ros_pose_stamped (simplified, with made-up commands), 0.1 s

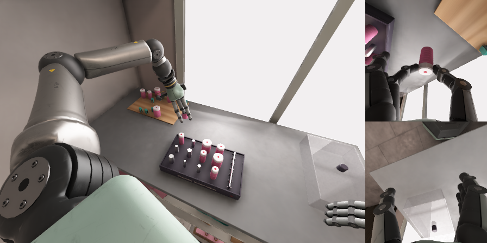R 453 -252 149, 0 0 -100, 0 100 0, 126, tips 0 -75 145, 23 74 147, 0 74 147, -23 74 147. L 564 421 130, 27 -30 -92, 73 69 -1, 25, tips 0 21 144, 23 -78 144, 0 -21 146, -23 -88 140. Base. Head 40 44. Camera 117 54 590, 55 47 -69, 65 -76 0
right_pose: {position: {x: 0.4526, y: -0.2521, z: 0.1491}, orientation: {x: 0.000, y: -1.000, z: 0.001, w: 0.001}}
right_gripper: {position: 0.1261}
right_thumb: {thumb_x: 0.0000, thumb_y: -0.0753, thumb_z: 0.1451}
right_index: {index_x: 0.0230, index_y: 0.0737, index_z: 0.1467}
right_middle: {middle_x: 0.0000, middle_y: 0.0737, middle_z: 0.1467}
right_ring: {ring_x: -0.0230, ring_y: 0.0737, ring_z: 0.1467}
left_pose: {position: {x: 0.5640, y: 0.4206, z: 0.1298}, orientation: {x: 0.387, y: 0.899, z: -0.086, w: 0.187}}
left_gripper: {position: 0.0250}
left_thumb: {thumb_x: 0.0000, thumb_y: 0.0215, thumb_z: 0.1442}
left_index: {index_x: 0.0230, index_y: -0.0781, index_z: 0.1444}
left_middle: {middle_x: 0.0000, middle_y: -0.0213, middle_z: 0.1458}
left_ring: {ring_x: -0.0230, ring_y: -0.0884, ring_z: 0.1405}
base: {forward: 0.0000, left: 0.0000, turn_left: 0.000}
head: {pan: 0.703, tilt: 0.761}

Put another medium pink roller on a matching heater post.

right_pose: {position: {x: 0.4528, y: -0.2521, z: 0.1491}, orientation: {x: 0.000, y: -1.000, z: 0.000, w: 0.001}}
right_ring: {ring_x: -0.0230, ring_y: 0.0736, ring_z: 0.1468}
left_pose: {position: {x: 0.5323, y: 0.3806, z: 0.1386}, orientation: {x: 0.435, y: 0.877, z: -0.099, w: 0.181}}
left_gripper: {position: 0.0104}
left_thumb: {thumb_x: 0.0000, thumb_y: 0.0022, thumb_z: 0.1366}
left_index: {index_x: 0.0230, index_y: -0.0777, index_z: 0.1446}
left_middle: {middle_x: 0.0000, middle_y: 0.0086, middle_z: 0.1322}
left_ring: {ring_x: -0.0230, ring_y: -0.0894, ring_z: 0.1394}
base: {forward: -0.0001, left: 0.0000, turn_left: 0.000}
